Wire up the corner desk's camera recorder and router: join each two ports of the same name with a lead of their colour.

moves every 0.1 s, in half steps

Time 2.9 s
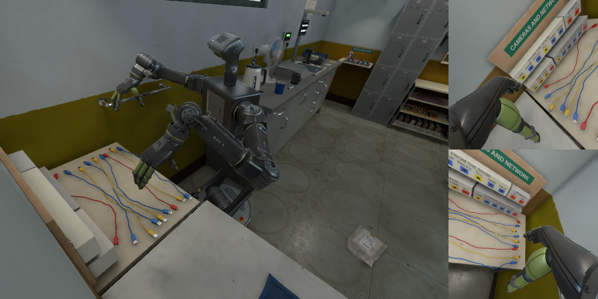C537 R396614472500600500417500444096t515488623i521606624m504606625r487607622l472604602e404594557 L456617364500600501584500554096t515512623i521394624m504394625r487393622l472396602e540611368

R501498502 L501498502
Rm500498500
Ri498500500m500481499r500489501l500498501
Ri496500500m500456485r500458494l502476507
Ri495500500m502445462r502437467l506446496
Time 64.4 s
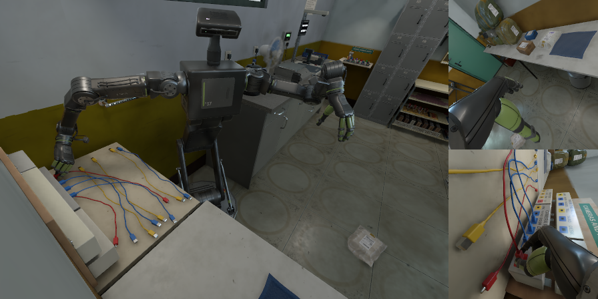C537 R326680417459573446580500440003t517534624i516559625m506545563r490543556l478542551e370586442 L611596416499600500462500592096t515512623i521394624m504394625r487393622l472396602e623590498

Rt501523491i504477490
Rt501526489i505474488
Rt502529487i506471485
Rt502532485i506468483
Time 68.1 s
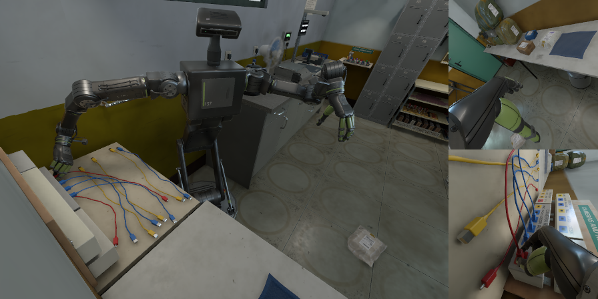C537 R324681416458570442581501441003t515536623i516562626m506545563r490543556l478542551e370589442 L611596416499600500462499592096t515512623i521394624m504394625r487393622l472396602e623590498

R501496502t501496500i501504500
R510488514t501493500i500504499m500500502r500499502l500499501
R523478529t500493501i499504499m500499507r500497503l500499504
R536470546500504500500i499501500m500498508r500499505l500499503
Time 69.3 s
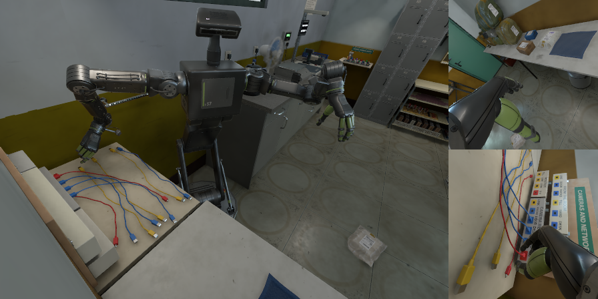C537 R343674442438571467546500411013t515528624i515567626m506544574r490540566l479540559e371574441 L611596416499600500462500592096t515512623i521394624m504394625r487393622l472396602e623590498

R528500546500534500500l500499501
R526500549499536498500
R523498552499536498500
R520498557499536498500
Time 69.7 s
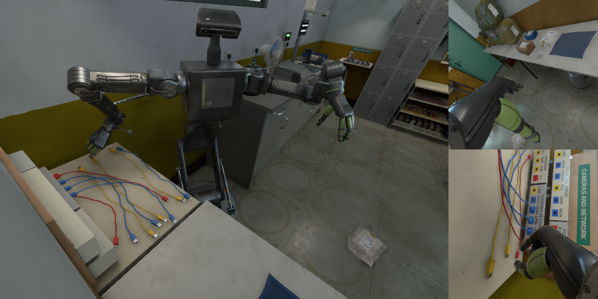C537 R348674453431571485521499402013t515528624i515567626m506544574r490540566l478539560e371576441 L611596416499600500462500592096t515512623i521394624m504394625r487393622l472396602e623590498

R519498559499536498500
R518498557499536498500
R518498557500536500500
R518500557500534500500
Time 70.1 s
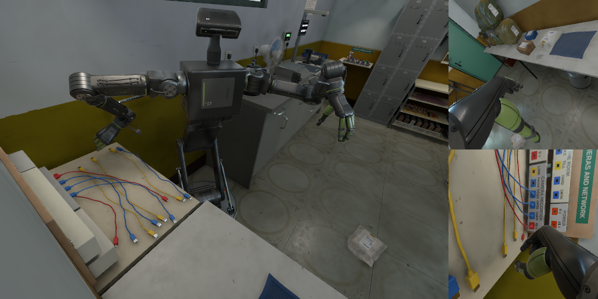C537 R351674467431572504493499400013t515528624i515567626m506544574r490540566l478539560e370582442 L611596416499600500462500592096t515512623i521394624m504394625r487393622l472396602e623590498

R518500557499534498500
R517502553499536498500
R516506550502536499500
R512520536502534499500
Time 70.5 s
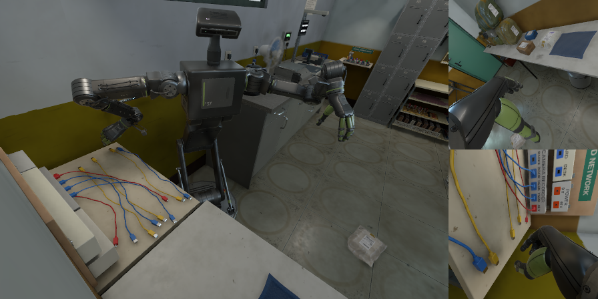C537 R355675479435573523467500406013t515528624i515566626m506544574r490540566l478539560e370588443 L611596416499600500462500592096t515512623i521394624m504394625r487393622l472396602e623590498

R506534523499532498500
R503534510499524498500
R500528500500516500500
R499516498500510500500
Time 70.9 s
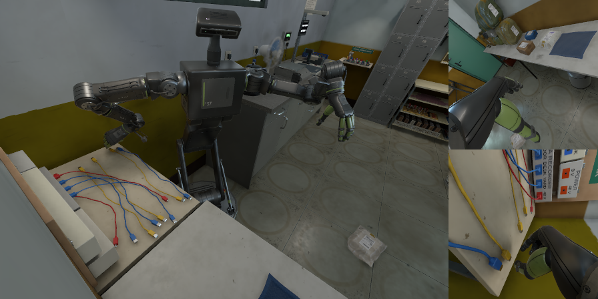C537 R356682481440573533451499413013t515528624i515566626m506544574r490540566l478539560e370592443 L611596416499600500462500592096t515512623i521394624m504394625r487393622l472396602e623590498

hold
hold
hold
R494510508500494500500
R487520512502488499500
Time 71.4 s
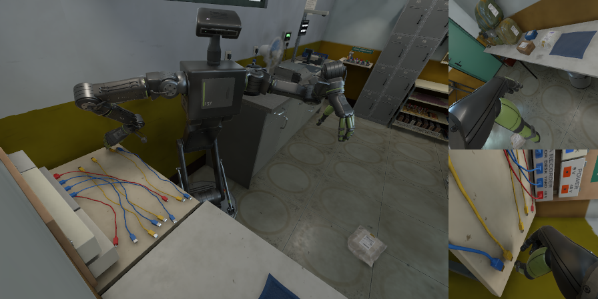C537 R355683482440573532452500412013t515528624i515566626m506544574r490540566l478539560e370593443 L611596416499600500462500592096t515512623i521394624m504394625r487393622l472396602e623590498

R484526511500490500500
R488526510501492502500
R495522505
R501518502e505520496
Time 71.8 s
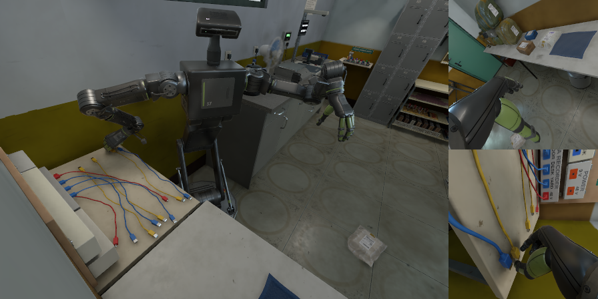C537 R353689484438573529458500409013t515528624i515566626m506544574r490540566l478539560e371600445 L611596416499600500462500592096t515512623i521394624m504394625r487393622l472396602e623590498

R509512495
R514504492
R519506493
R517508493
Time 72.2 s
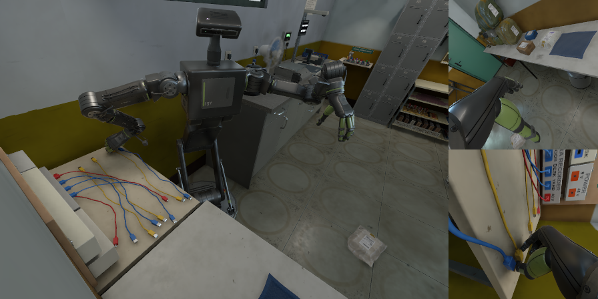C537 R355691483437572529458500409013t514528624i515567626m506544574r490540566l478539560e372602444 L611596416499600500462500592096t515512623i521394624m504394625r487393622l472396602e623590498

R513506494
Rt502499501
R506506498
hold
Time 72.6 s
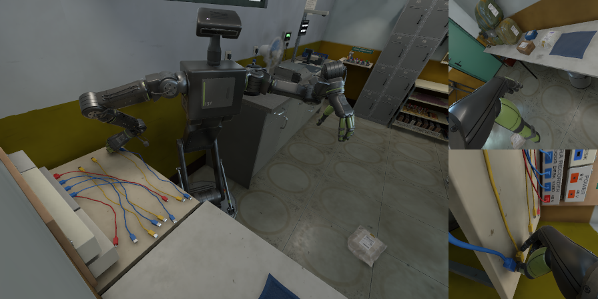C537 R356691482437572529458499409013t513528624i515567626m506544574r490540566l478539560e372602444 L611596416499600500462500592096t515512623i521394624m504394625r487393622l472396602e623590498

R504506499499502496500t502505500i501494500
R502502499499510496500t502506500
R501498502501516498500t502506500i501493500
R499498502501512498500t501506500i501491499
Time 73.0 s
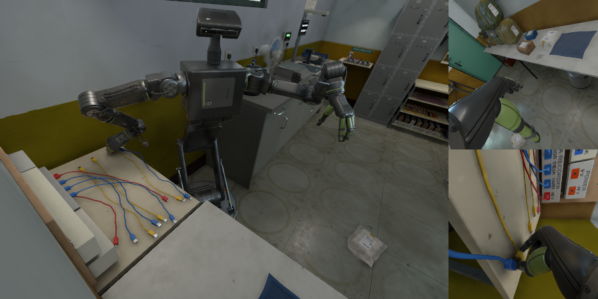C537 R356690482439573533452500412006t514532625i515563626m506544574r490540566l478539560e372600443 L611596416499600500462499592096t515512623i521394624m504394625r487393622l472396602e623590498

Rt501505500i501492500
Rt501506498i501492498
R501496502t503520492i504480491m500500498r500500498l501500498
R501480502500498500500t504531485i506470484m500500497r500500497
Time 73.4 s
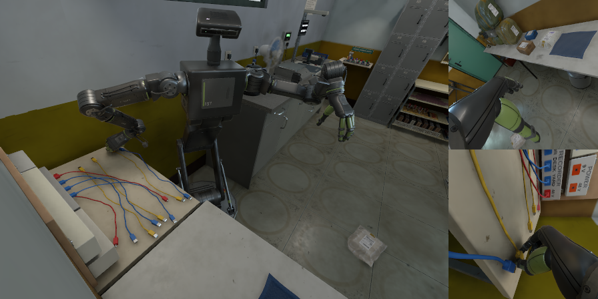C537 R356690482441573534451500413003t515534625i516559626m506544574r490540565l479539559e372599443 L611596416499600500462500592096t515512623i521394624m504394625r487393622l472396602e623590498

R501462502500492500500t503523490i504478490m500500497l501500497
R501456502500480500500t502516495i502484494m500500497r500500497
R503456503500470500500t502515495m500500497r500500497l501500497
R502456501500464500500m500500497r500500497
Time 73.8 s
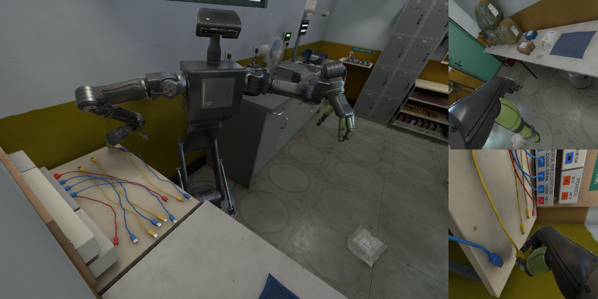C537 R356682482437573525463500407002t515534624i516559626m506544570r490540562l479539556e371595444 L611596416499600500462500592096t515512623i521394624m504394625r487393622l472396602e623590498

R503458497500462500500i502485494m500500497r500500497l500500498
R511466480500462500500t503520493i503481493m500500497r500500497l500500498
R520474459500462500500t502516494i502484494m500500497l500500498
R527486432500464500500m500500497r500501498l500501498
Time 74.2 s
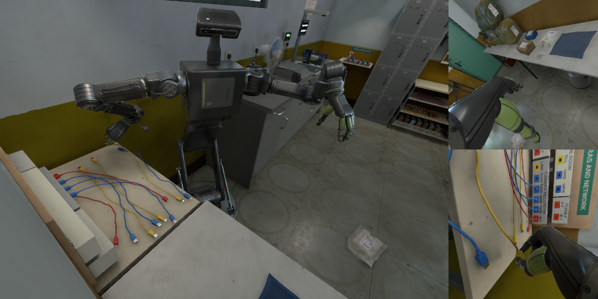C537 R358674477432573506491501400002t515534624i516559626m507544566r491540558l479539553e370592444 L611596416499600500462500592096t515512623i521394624m504394625r487393622l472396602e623590498

R533494412500466500500t503519493i504481492m500500497
R538500404500468500500t502518494i503482493m500501498l500501499
R540502404500470500500t503521492i503479491r499501499l500501499
R540504404500470500500t504524490i503476489
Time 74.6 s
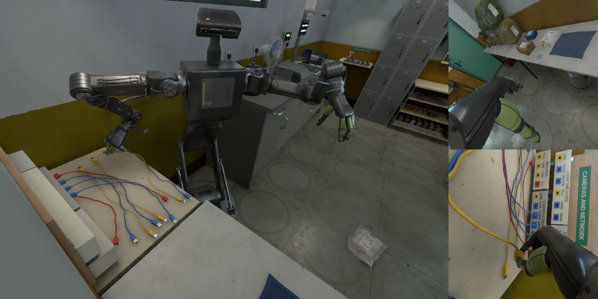C537 R366674456432573490516501401003t514534624i516559625m507545563r490541557l479541551e370580442 L611596416499600500462500592096t515512623i521394624m504394625r487393622l472396602e623590498

R538502404499470498500t504528488i505473487r499501499l500501499
R538502404499470498500t505531486i506471485r500502499e507460494
R538502404499470498500t506533484i507468483e508466492
R536502405500470500500e506470498
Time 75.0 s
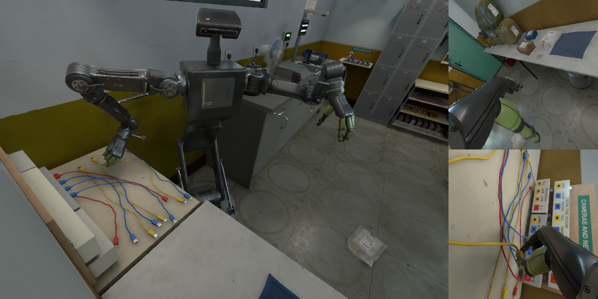C537 R375675433437573475538501407002t514535624i516559625m507545563r490543556l478542551e372572441 L611596416499600500462500592096t515512623i521394624m504394625r487393622l472396602e623590498

R536502405498470501500
R538502404499470498500
R536502405499470498500
R536502405499470498500
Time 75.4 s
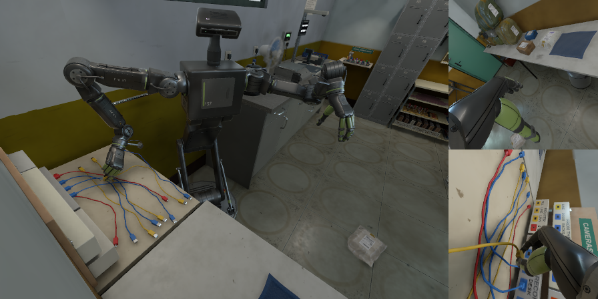C537 R383676411444573461558501419002t515535624i516559625m507545563r490543556l478542550e372567441 L611596416499600500462499592096t515512623i521394624m504394625r487393622l472396602e623590498

R533504403499470498500
R520508407500470500500
R503514416500470500500
R489518439499476498500
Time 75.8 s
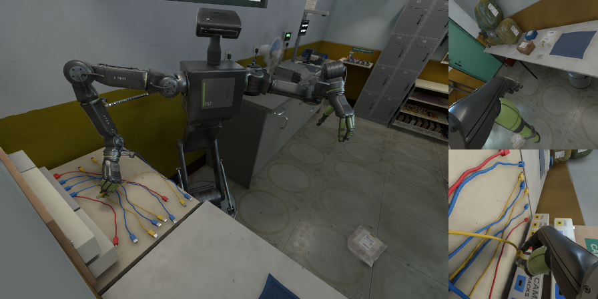C537 R388678390454573449575501434002t515535624i516559625m507545563r490543556l478542550e372568441 L611596416499600500462499592096t515512623i521394624m504394625r487393622l472396602e623590498

R480518464499484498500
R486508485500492500500t505530486i506470485
Rt504522491i504478490m500500499
Rt503515495i503485494r500501499l500501500
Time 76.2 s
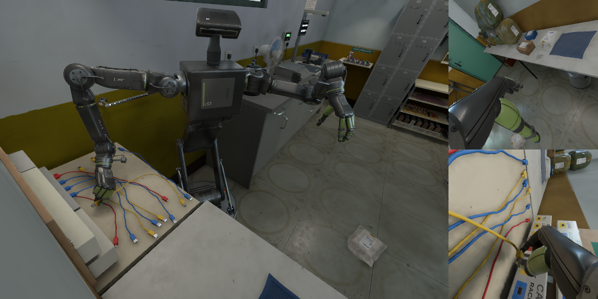C537 R385681384459573446580501440002t515535624i517559626m507545563r490543556l478542550e372571441 L611596416499600500462499592096t515512623i521394624m504394625r487393622l472396602e623590498

hold
Ri500484494
hold
R495496495498502499500
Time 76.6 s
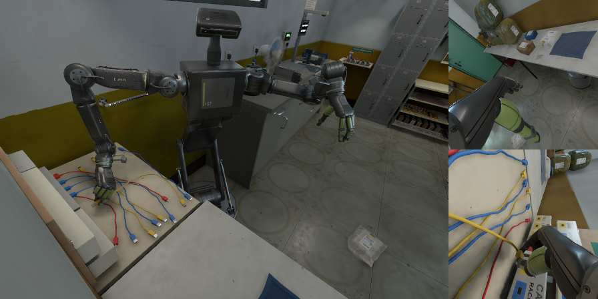C537 R386681385458573446580501440003t515534624i516559625m507545562r490544555l478543550e372571441 L611596416499600500462499592096t515512623i521394624m504394625r487393622l472396602e623590498

R484492486495506495500
R477492477495506495500
R479494477495506497500t503516495m500500501r500499501
R484494480497504497500
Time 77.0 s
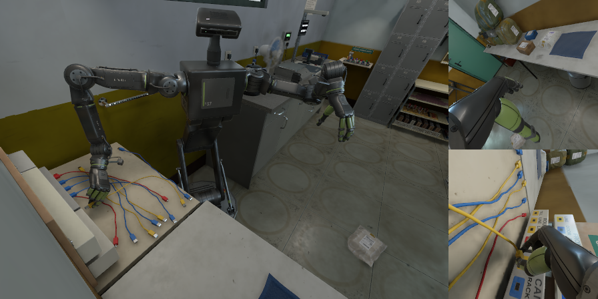C537 R381680380458572445577496436003t515534624i516559625m507545562r490544555l478543550e372572441 L611596416499600500462499592096t515512623i521394624m504394625r487393622l472396602e623590498

R489496489
R494496493
R496496495
R496496495
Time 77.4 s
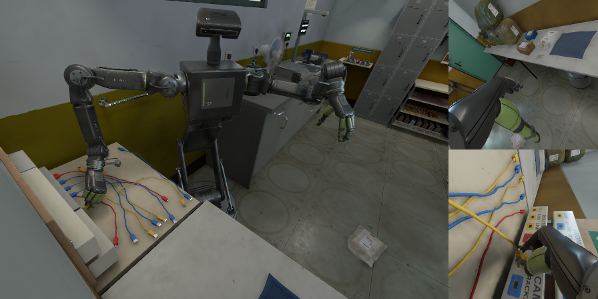C537 R379680378459573445577495436003t516535624i516559626m507545563r490543556l478543550e372572441 L611596416499600500462499592096t515512623i521394624m504394625r487393622l472396602e623590498

R496498493
Rt502517494i503482493l501499500
Rt501520492i503479491
R495498497t501524490i504475489
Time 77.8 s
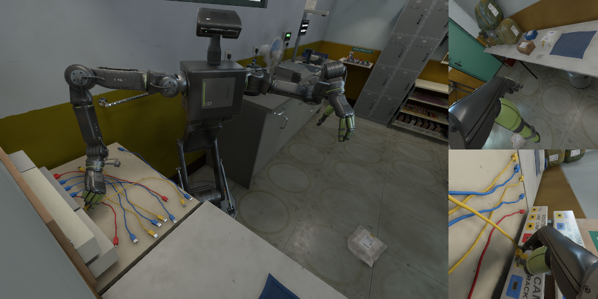C537 R379680377459573445577495436002t518535624i516559625m507545563r490543556l478542551e371572441 L611596416499600500462499592096t515512623i521394624m504394625r487393622l472396602e623590498

Rt501526488i505472487
Rt501529487i506469485
R496498501t501532485i506466482
R502498508i506466482
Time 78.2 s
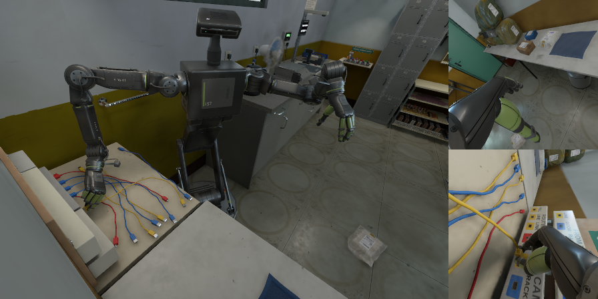C537 R379680377459573445577495436002t517536624i516559626m507545563r490543556l478542551e372572441 L611596416499600500462499592096t515512623i521394624m504394625r487393622l472396602e623590498

R506498515
R512500521t502529487i505469485
R518500526t502521492i504476490m500500499r499501499l500501500
R521500530t501514495i502484494
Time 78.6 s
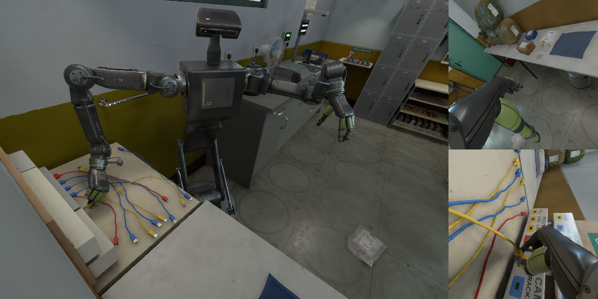C537 R382680381459573445577495436002t515535624i517559626m507545563r490543556l478542551e372572441 L611596416499600500462499592096t515512623i521394624m504394625r487393622l472396602e623590498

R517500522
Rt502515495
R501498504m500500501l500499500
R501498502
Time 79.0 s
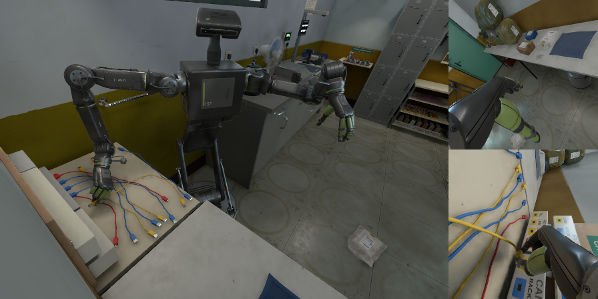C537 R384680383459573445577495436003t515534624i516559626m507545562r489544555l478542550e372572441 L611596416499600500462499592096t515512623i521394624m504394625r487393622l472396602e623590498

hold
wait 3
R503496503
hold
R501498502
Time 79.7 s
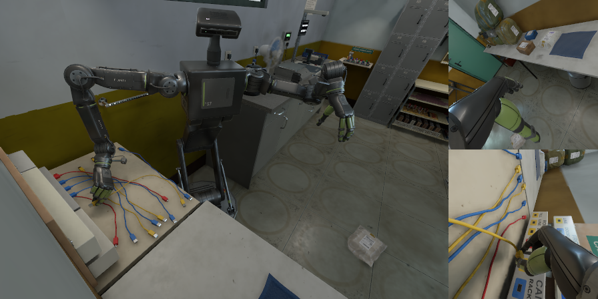C537 R384680383459573445577495436003t515534624i516559626m507545563r489544555l478542550e372571441 L611596416499600500462499592096t515512623i521394624m504394625r487393622l472396602e623590498

hold
R500498500
R496496493502496501500
R489494484505492503500
R484494480505494503500
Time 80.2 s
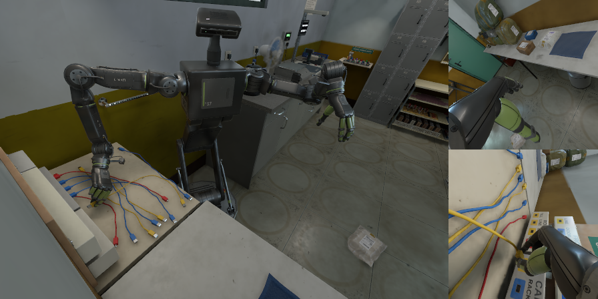C537 R383680381460573445579497438003t515534624i516559626m507545563r489544555l478542550e372571441 L611596416499600500462499592096t515512623i521394624m504394625r487393622l472396602e623590498

R484496482502496501500
R491498490
R498498499
hold
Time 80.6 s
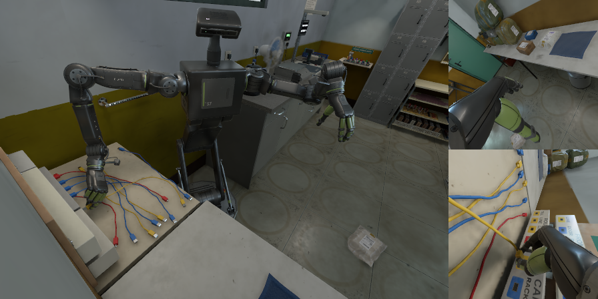C537 R381680379460574445580498440003t515534624i516559626m507545563r489544555l478542550e372571441 L611596416499600500462499592096t515512623i521394624m504394625r487393622l472396602e623590498

hold
R498498499
R495498495
R495498495
R495498495
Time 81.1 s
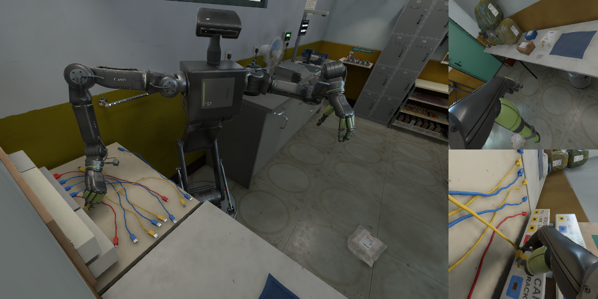C537 R380680378460574446580499440003t515534624i516559626m507545563r489544555l478542550e372571441 L611596416499600500462499592096t515512623i521394624m504394625r487393622l472396602e623590498

R496496495
R496496495
hold
Rt502518494i503482493
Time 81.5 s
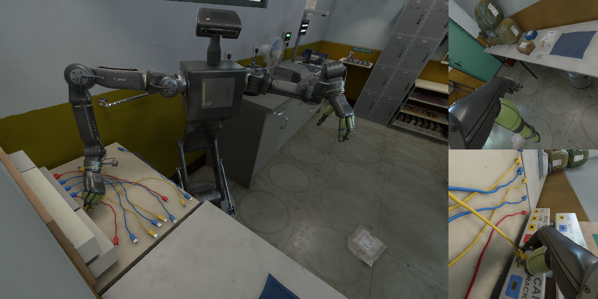C537 R379680377460574446580499440003t515534624i516559625m507545563r489544555l478542550e372572441 L611596416499600500462499592096t515512623i521394624m504394625r487393622l472396602e623590498

Rt502521492i504479491
Rt503524490i505476489
Rt503529487i505472486
R498498501500500500500t504532485i506469484
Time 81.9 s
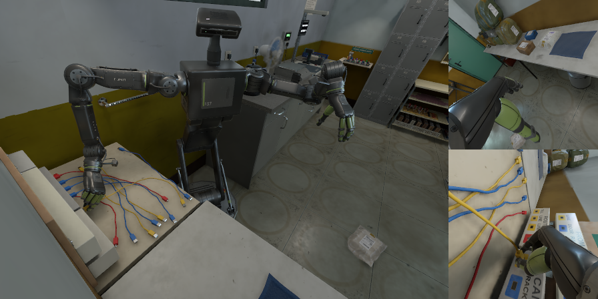C537 R379680376460574445580499440002t516535624i516559625m507545563r489544555l478542550e372572441 L611596416499600500462499592096t515512623i521394624m504394625r487393622l472396602e623590498

Rt504533484i507468483
R495496497
R490496494
R488496493
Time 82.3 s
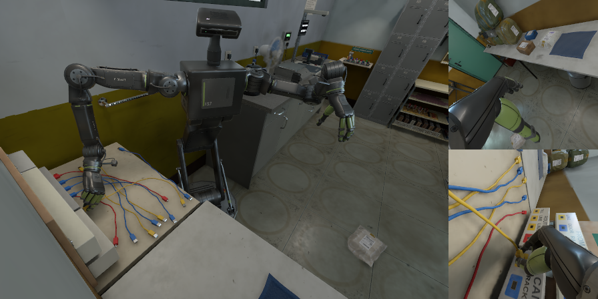C537 R379680376460574446580499440002t516535624i516559625m507545563r489544555l478542550e372571441 L611596416499600500462499592096t515512623i521394624m504394625r487393622l472396602e623590498

R488498495
R491498496
hold
hold
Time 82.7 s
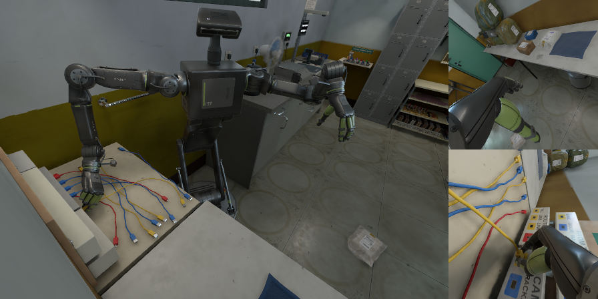C537 R378680376461574446580498440002t516535624i516559625m507545563r489544555l478542550e372572441 L612596416499600500462499592096t515512623i521394624m504394625r487393622l472396602e623590498

R491500496499498502500t503533484i507466482
R490500494500496506500
R485500492503492510500
R483498490508486512500
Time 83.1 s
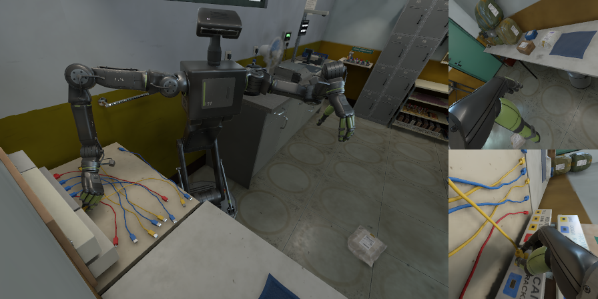C537 R378680376461574445583503445002t516535624i516559625m507545563r489544555l478542550e372572440 L612596416499600500462500592096t515512623i521394624m504394625r487393622l472396602e623590498

R480498487508484514500
R477498486508486514500
R477498486506488513500
R475498484505490511500
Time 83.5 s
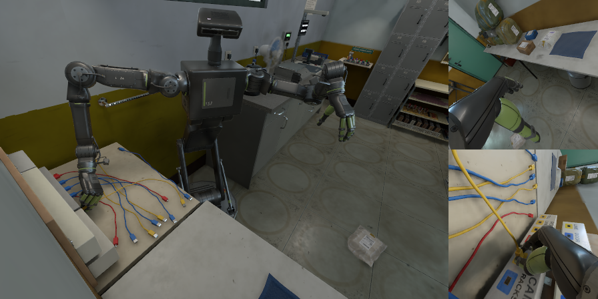C537 R377680374461573445588513455001t519536624i516560626m507545563r489544555l478542550e372570440 L612596416499600500462500592096t515512623i521394624m504394625r487393622l472396602e623590498

R480502489504494507500
R485502490499500502500
R488502493492510494500
R491502496488520487500
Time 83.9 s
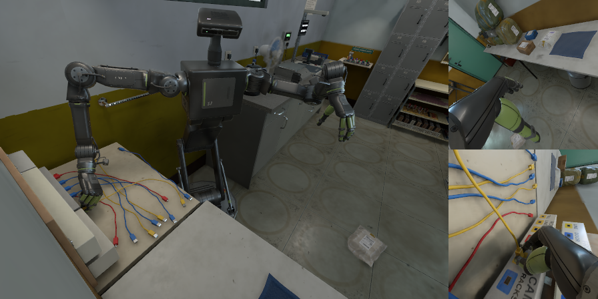C537 R377680374461573444587510452001t519537623i516560626m507545563r489544555l478542550e372571440 L612596416499600500462500592096t515512623i521394624m504394625r487393622l472396602e623590498

R492502500487526485500t500532484i507464481
R494500502487524485500
R494500502492516492500
Rt504532484
